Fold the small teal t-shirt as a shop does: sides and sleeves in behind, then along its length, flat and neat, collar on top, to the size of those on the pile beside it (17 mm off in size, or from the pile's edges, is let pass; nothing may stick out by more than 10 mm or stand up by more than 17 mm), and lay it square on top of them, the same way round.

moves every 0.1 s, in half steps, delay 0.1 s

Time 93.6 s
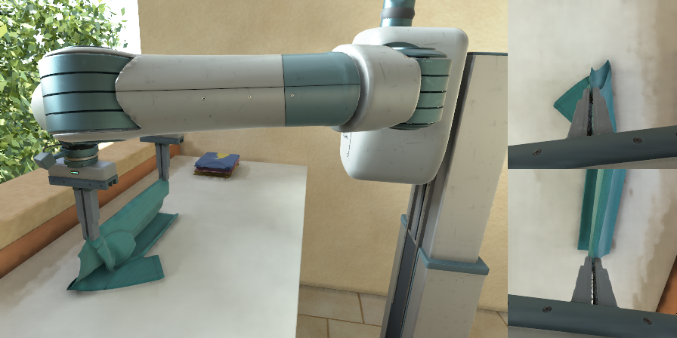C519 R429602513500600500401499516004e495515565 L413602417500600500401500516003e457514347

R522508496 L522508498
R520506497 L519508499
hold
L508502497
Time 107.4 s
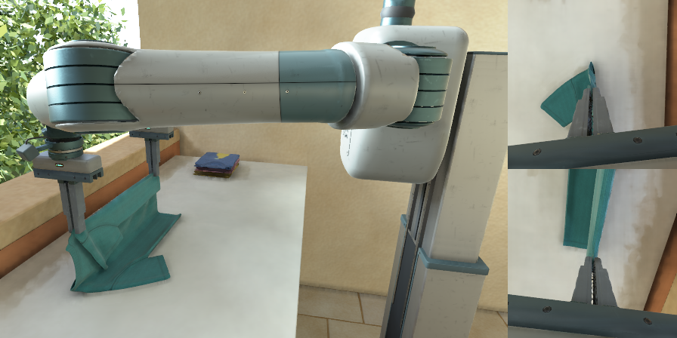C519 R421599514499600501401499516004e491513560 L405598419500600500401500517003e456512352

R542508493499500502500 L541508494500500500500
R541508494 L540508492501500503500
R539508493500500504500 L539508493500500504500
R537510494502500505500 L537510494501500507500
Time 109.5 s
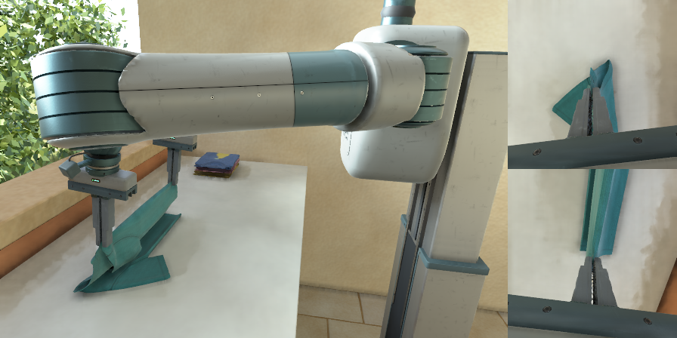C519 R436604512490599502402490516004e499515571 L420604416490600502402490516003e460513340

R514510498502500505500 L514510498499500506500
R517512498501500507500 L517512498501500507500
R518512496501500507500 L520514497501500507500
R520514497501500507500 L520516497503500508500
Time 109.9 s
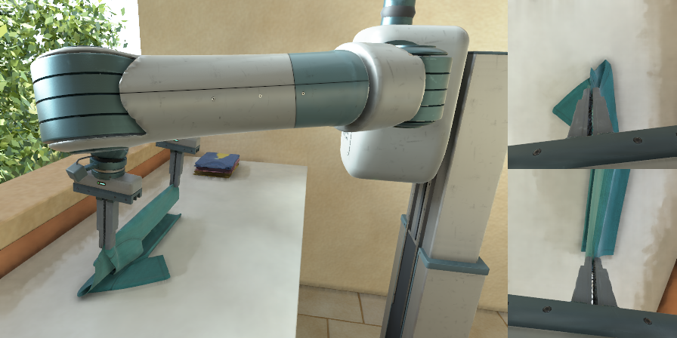C519 R438606511487599503402486516004e500516572 L422606416487599502402487516003e460514339

R522516498503500508500 L522518496503500508500
R523520499502500510500e506508505 L522520496502500510500
R524522497502500510500e511512510 L523520494502500510500
R524522497501500512500e511512510 L524520497501500512500
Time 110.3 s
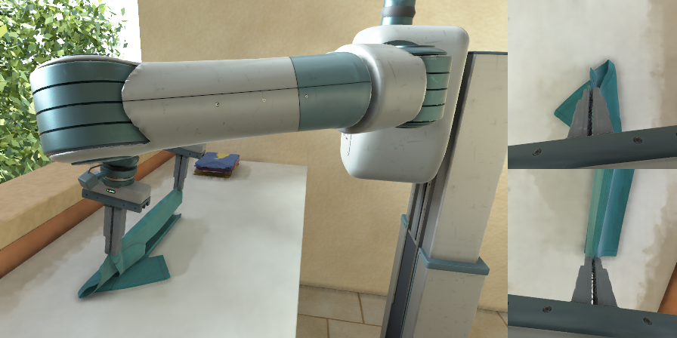C519 R441609511482598504403482516004e502518573 L425609415482598503403482516003e462516336

R524522497502500513500 L524522497501500512500
R527524496502500513500 L527524496502500513500
R527522496502500513500 L527524496502500513500
R525522495502500513500 L527524496502500513500
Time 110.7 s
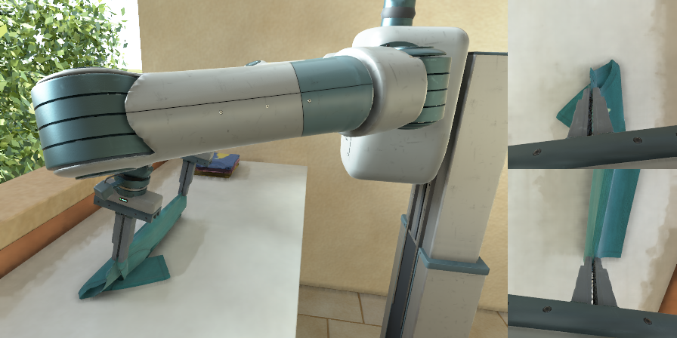C519 R445613510476597505404475515004e504520575 L429613415476597504404476516003e463519334

R527524496502500514500 L527524496502500514500
R527526496502500514500 L527524496502500514500
R527526496502500514500 L527526496502500514500
R528526494502500513500 L525524495502500513500e507524495
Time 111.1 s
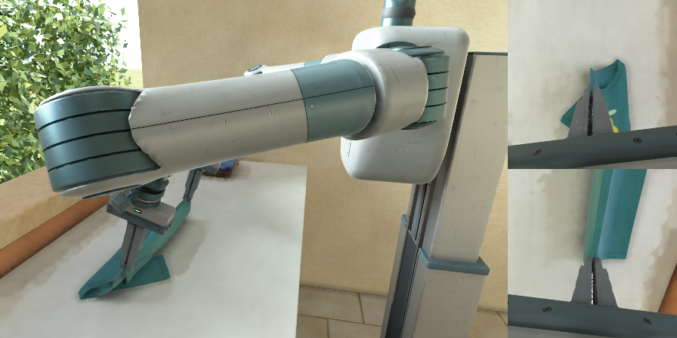C519 R449617510468595506407468515004e506524577 L433617414469595505406468516003e464523332

R527526496502500513500 L525526495502500513500
R527526496502500513500 L525524495502500513500
R526524498502500513500 L527526496502500513500
R524524497502500513500 L527526496502500513500
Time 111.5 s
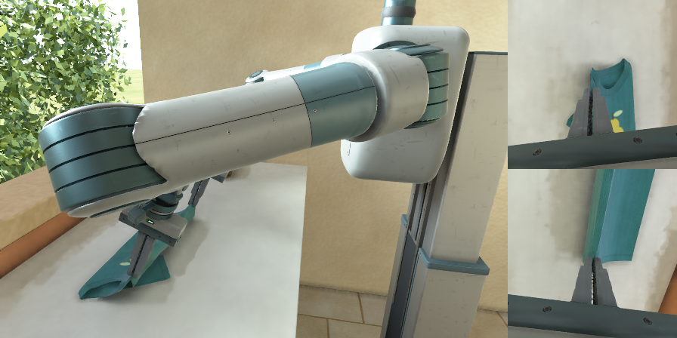C519 R453622509462592507409461515004e508529578 L437622414462592507409462515003e466527331

R525524495501500512500 L525524495501500512500
R525524495502500510500 L525524495502500510500
R524522497502500510500 L522522496502500510500
R524520497502500510500 L522520496502500510500
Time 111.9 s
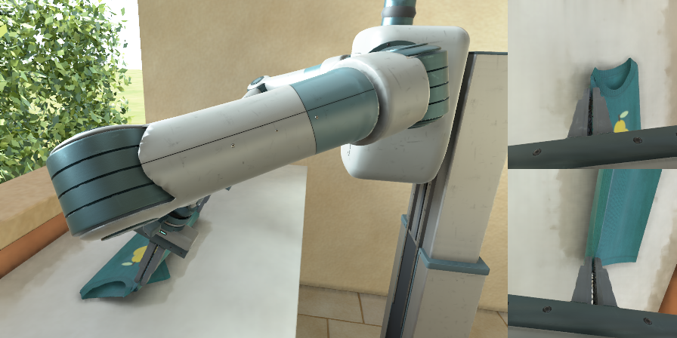C519 R456626508456590508411456514004e511534578 L440626413457590507411456515003e467533330

R522518496 L522518498502500510500
R522516496501500507500 L522516498
R520514497501500507500 L522514498501500507500
R520514497501500507500 L520514497501500507500
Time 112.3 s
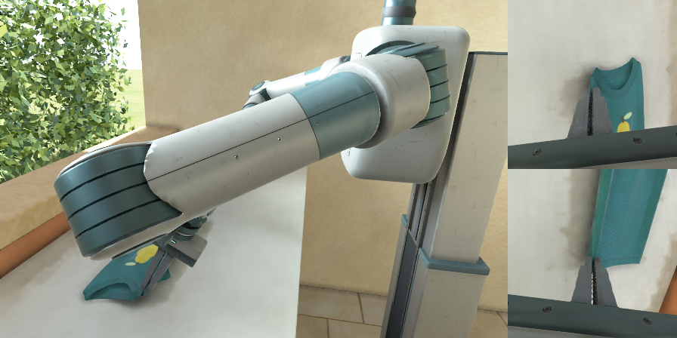C519 R460629508452588508414452514004e513538578 L444629412453588508413452514003e469537329

R517514498501500507500 L518512496
R515510497502500505500 L515512497500500504500
R513506498 L513506498500500504500
R507502499 L507502499
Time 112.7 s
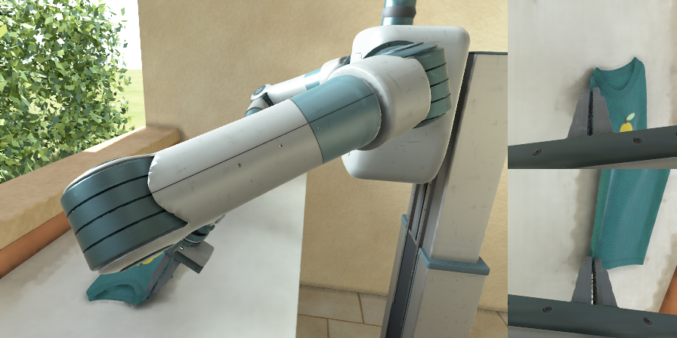C519 R462632507450586509415449514004e514542578 L446632412450586508415449514003e470541328

hold
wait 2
R504498500e496496498 L505500498
R507498499501500503500e496498498 L507500499
R511498497 L511500497
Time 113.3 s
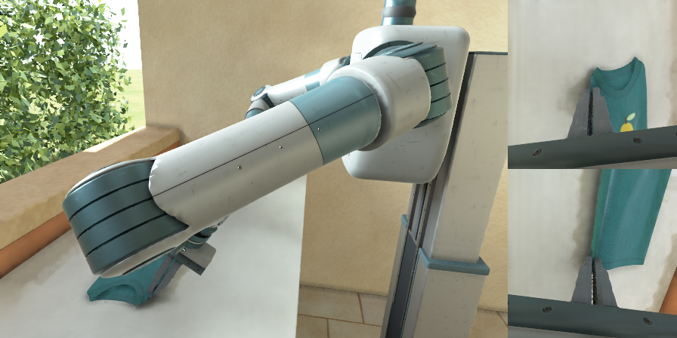C519 R463632507449586509415449514004e514543578 L447632412449586509415448514003e471542329

R513500498 L513498498501500503500
R513500498501500503500 L513498498
R512500499 L513500498
hold
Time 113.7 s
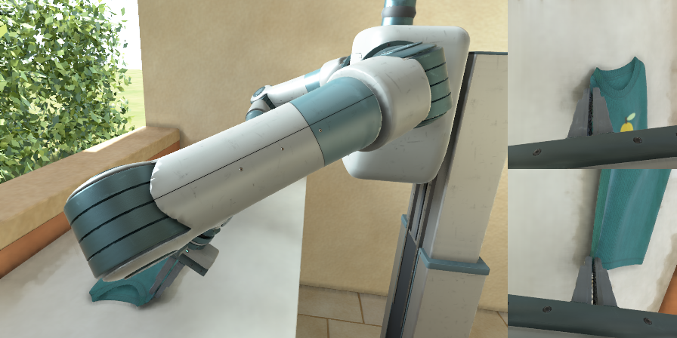C519 R464632507448585509416448513004e514543578 L448632412449585509416448514003e471543328

hold
hold
hold
R504496500500500500523 L503496499500500500522
R505494498 L503494499
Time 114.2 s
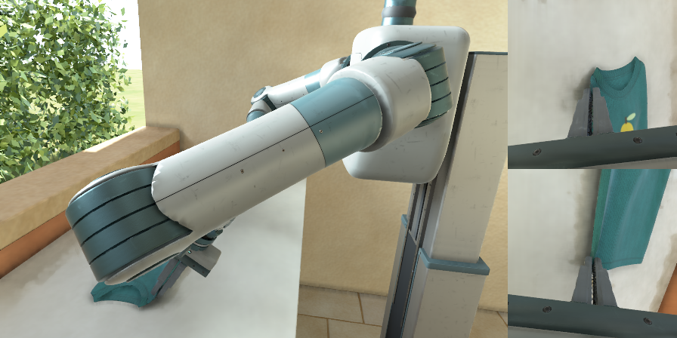C519 R465632507448585509416447513004e515543578 L449632411448585509416448514003e471543328

R507494499 L505492498e496492503
R508494497499500497500 L507492499
R510494498 L512494499499500497500
R515492497499500493500 L516494499499500493500
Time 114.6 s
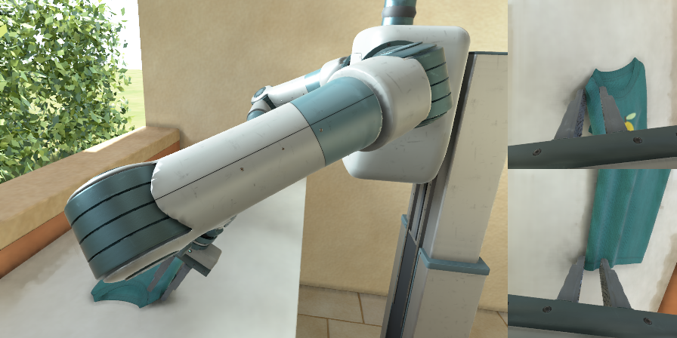C519 R466632507448585509416447513027e515543578 L450632411448585509416448514025e471542328

R520490497498500490500 L522492498498500487500
R524488497497500485500 L525488495497500485500
R527484496497500480500 L528484494497500480500
R530480495496500478500 L530478495498500478500
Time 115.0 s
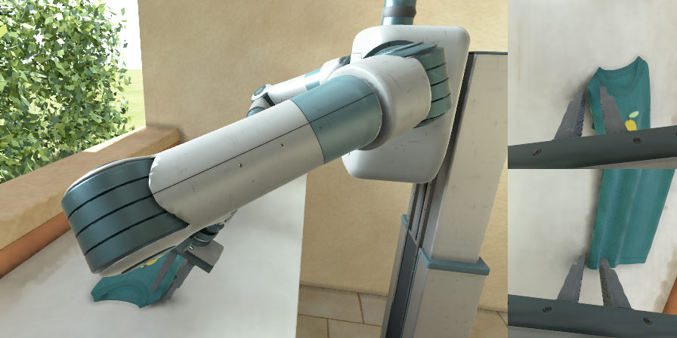C519 R468630506452588508414452514027e515542579 L452631411453588508413452515025e471540328

R530472495495500475500 L528470494497500476500
R525462495497500471500 L525462495494500472500
R518450496496500469500 L518450496494500468500
R508440497495500466500e476428499 L509440500493500465500e479426505
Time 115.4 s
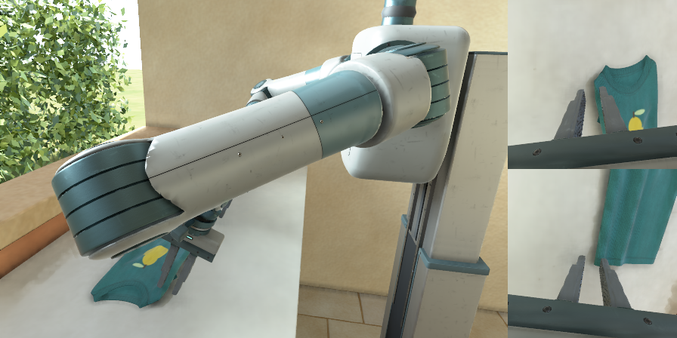C519 R473627506465593506408464515027e514536580 L457627410465593506408464516025e469535327

R497430501494502463500 L499430502494500463500e480420508
R490426502493502465500 L492428503496500464500e483424511
R491444500496500473500 L492444503498500474500
R496466498497500485500 L495466502
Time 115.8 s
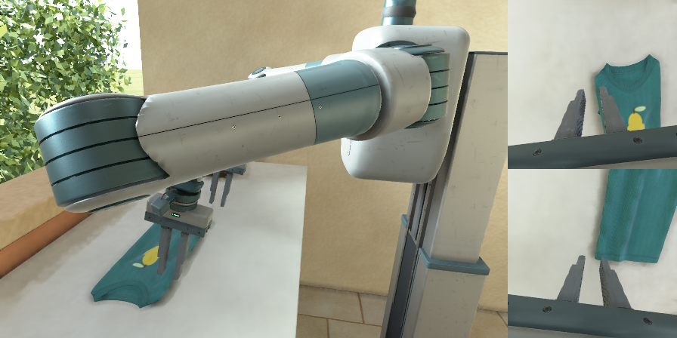C519 R473617506483599503403483516027e510524580 L457617410484599503403483517025e467523328

L500486500498500495500
hold
hold
hold
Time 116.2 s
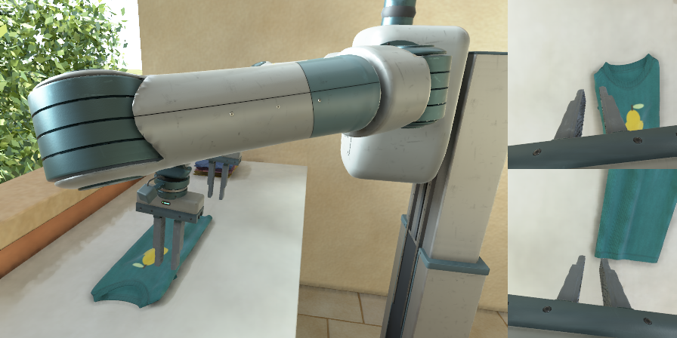C519 R472613506490599502402490516027e509521580 L456613410490599502402490517025e466519328

B500501498
B500503491
B500506481
B501510471
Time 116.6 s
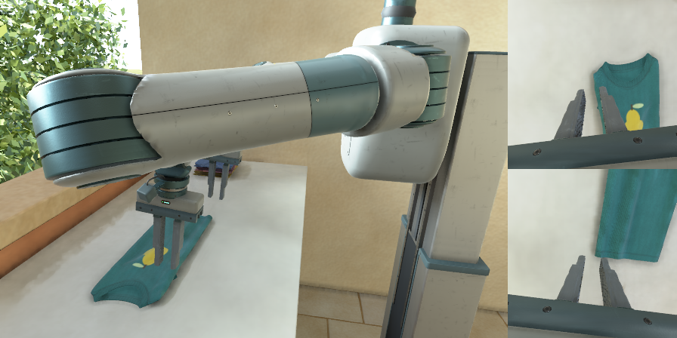C519 R473613506490599502402490517027e511521580 L456613411490599502402490518025e465519329

B501514462
B501517452
B501519444
R501498498 B502522436
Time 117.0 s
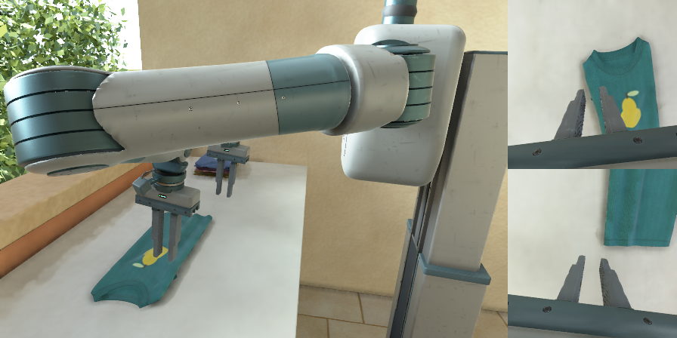C519 R479613513490599503404490527027e525521582 L452613420490599503405490528025e453519337

B502524430
B502526424
B503527421
B503528418
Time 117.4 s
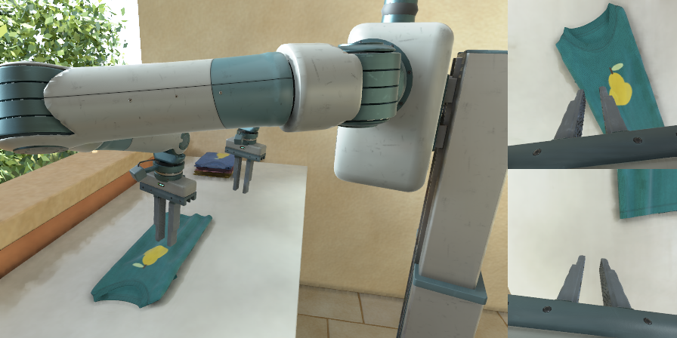C519 R494613523491599505412490546027e552521582 L449613437491599505412490546025e433519356

B503528416
B503529415
B503529417
B503528419
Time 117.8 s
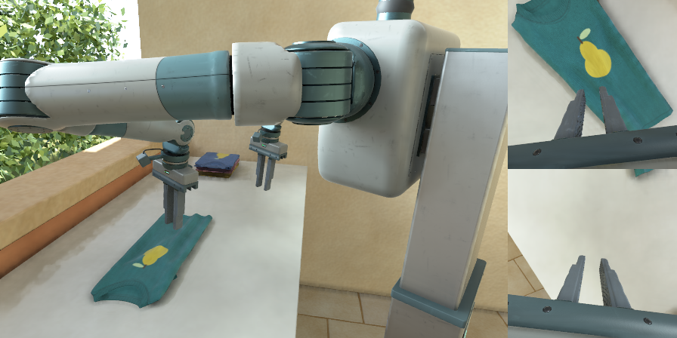C519 R514613532492599507425490566027e584521575 L450613459492599507426490566025e414519384

B502526423
B502524427
B502522433
B502520440
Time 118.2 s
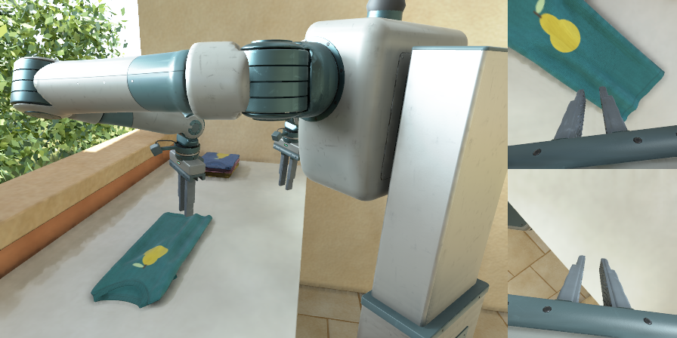C519 R533613535494599509442490581027e612521561 L455613478494599508442490581025e404519414

B501518449
B501515457
B501512466
B500508476
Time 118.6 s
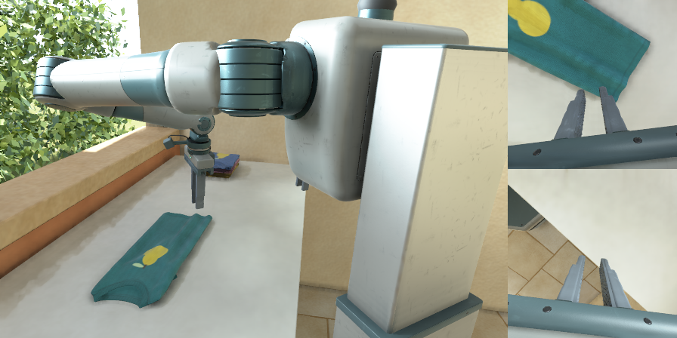C519 R547613534495599509455490589027e629521548 L461613491495599509456490589025e401519435

B500504487
hold
hold
hold
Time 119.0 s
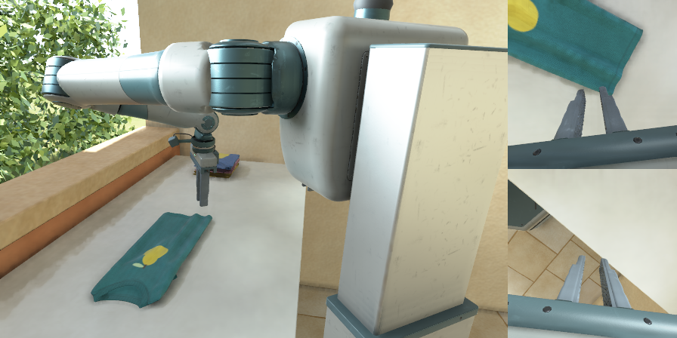C519 R551613534496599510459490591027e634521544 L463613494496599509460490591025e400519441

hold
R485498485500502500520 L495498493500502500520
R467500472499506502500 L489500487499506497500
R450500458499508502500 L481500481499508497500
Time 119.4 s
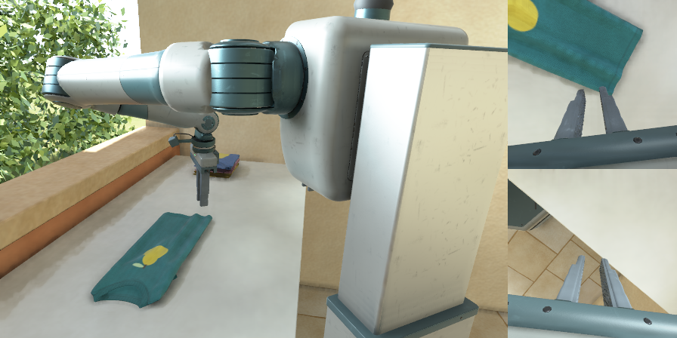C519 R551613534496599510460490591042e633521544 L463613494496599509460490591031e400519441

R440500451498510504500 L475502478499510497500
R432500444498512504500 L473502475499512497500
R429502438496514503500e411520510 L471502474497514496500
R421504432496514503500 L469502473497514496500
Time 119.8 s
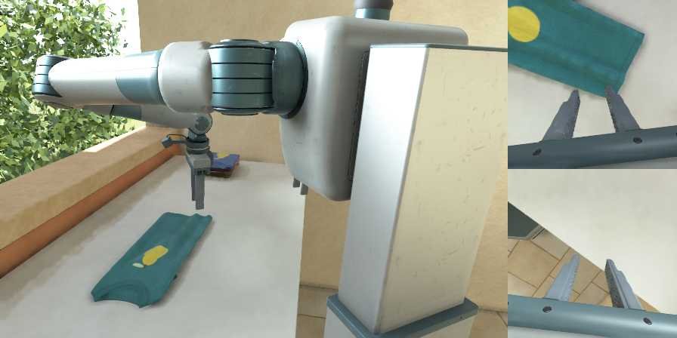C519 R542613527495599509465490593047e624524546 L459613491498600509464491593045e398519436

R415502429496514503500 L466502471497514496500
R410502426498516504500 L464502470497516496500
R407502422497516505500 L463502467497518496500
R406502420495516504500e385532487 L461502466498518495500
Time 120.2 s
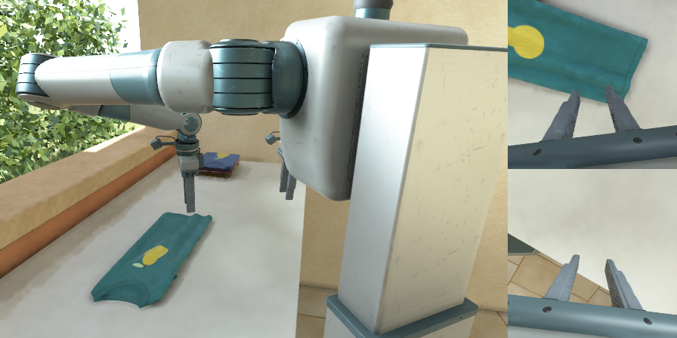C519 R528614516495600507472491596047e607528547 L454614487501600508472493596045e394518428

R403502418495516504500e381532481 L462504464498518495500
R401504417495518504500e378530475 L461504466498518495500
R399504416497518505500e379530469 L460504464497518496500
R398502415497518505500 L459502465497518496500
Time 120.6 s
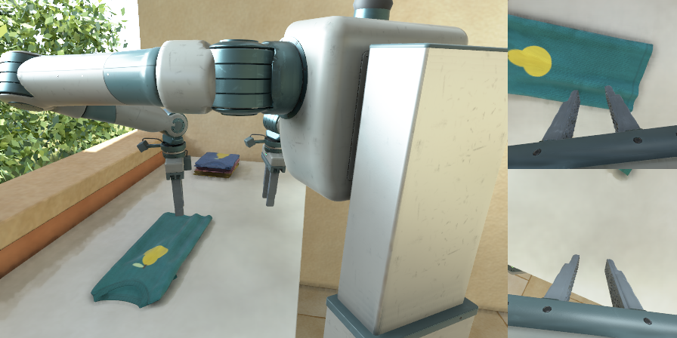C519 R513614503493600506482493598047e587533545 L447614482504600506482495598045e391517418

R398502415497518505500 L459502465497518496500
R400502414495518504500 L459502465497518496500
R399502416495518506500 L460502464497518496500
R401502417496518507500 L464502465497518496500
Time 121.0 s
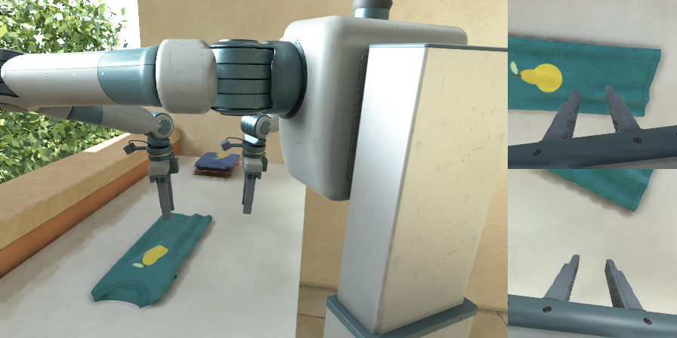C519 R495615490492600505492494600047e568538538 L440615476507600504492496600045e389516410

R404502421497516505500 L463502467497516496500
R409502423497516505500 L465502468497516496500
R413502425497516505500 L466502471497516496500
R415502429497514505500 L467502472497516496500e498494470
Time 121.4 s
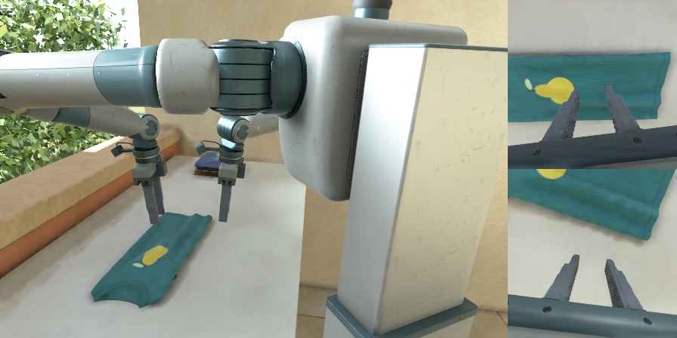C519 R479616477490599503502497600047e551542529 L433616471510599502502498600045e388516402

R420502433497514505500 L469502473497514496500e498490474
R426502439497512505500e433508443 L471500474497512496500e500494473
R433500443497512505500 L474500475497512496500e499496477
R441500449498512504500 L478500477499512497500
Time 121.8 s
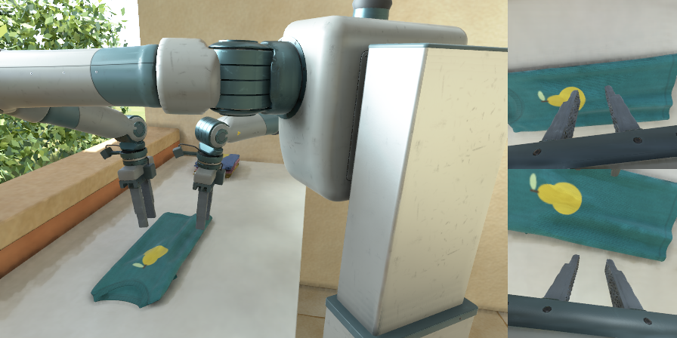C519 R465617466488599503510499599047e539545519 L428617467512599500510499599045e388515396

R449500455498510504500 L481500481499510497500
R467500469
L495498493
R497498494
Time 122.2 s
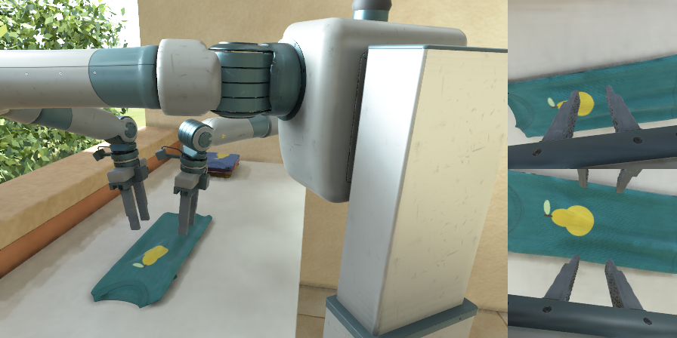C519 R456617459487599502516500599047e531546511 L424617464514599498516499599045e388514393

hold
hold
hold
hold
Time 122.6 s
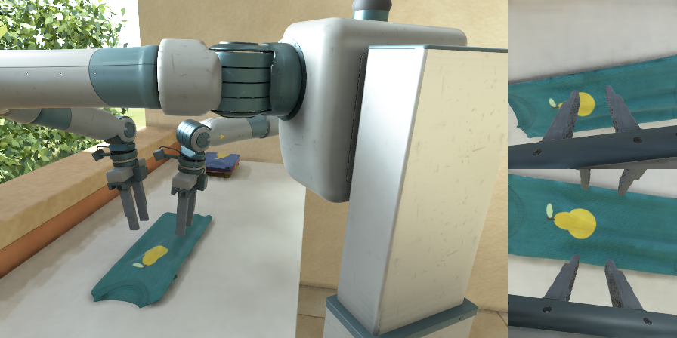C519 R455617458487599502516500599047e530546510 L424617463514599498516500599045e388514392

R504498500 L504498500
hold
hold
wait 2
R503510499 L503510499
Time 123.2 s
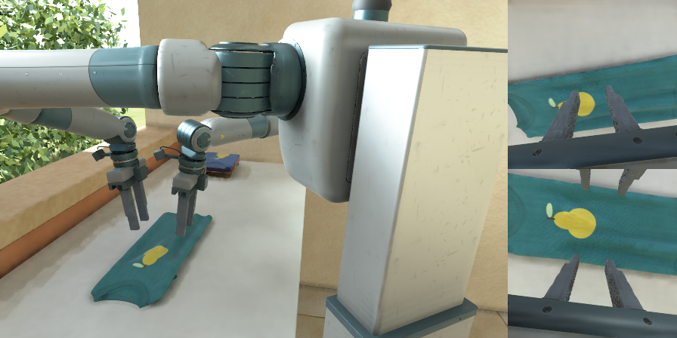C519 R456617458486599502516500599047e531546511 L424617464514599498516500599045e388514393

R502522501 L501522498
R502536501 L501536498
R499544502 L500542500
R500548500500498500500 L500548500
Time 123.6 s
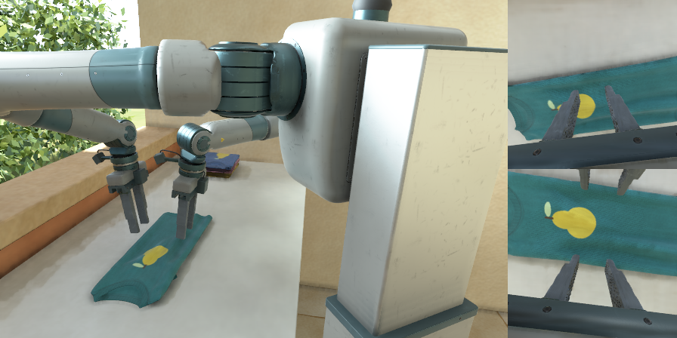C519 R456620458487599502516500599047e531547510 L424620464514599498516500599045e388516394

R501550498 L501548498499498502500
R501546498 L501546498
R500538500 L501538498
R502524501 L501524498
